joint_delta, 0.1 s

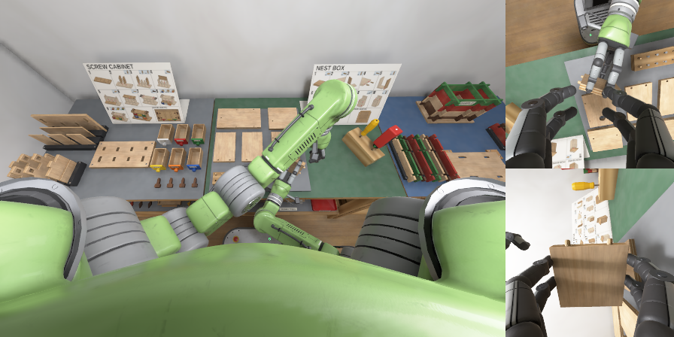R joints -56 -49 50 69 56 104 80, 403 -169 131, 87 -49 0, 2 4 -100, 102, tips 18 -59 147, 18 59 147, -18 59 147, -18 -59 147. L joints -51 15 64 40 105 165 52, 399 -190 248, 0 0 -100, 23 97 0, 40, tips 19 28 147, 18 -28 147, -18 -27 146, -18 28 146. Torso joints 803. Base. Head 0 65. Camera 93 -2 787, 42 0 -91, 0 -100 0

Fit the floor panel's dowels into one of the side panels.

R500512475520502499637485t500548494i499433483m499432483r499574480 L504493510497498502639501t500499500i500500499m500500500r500500500 B500500500
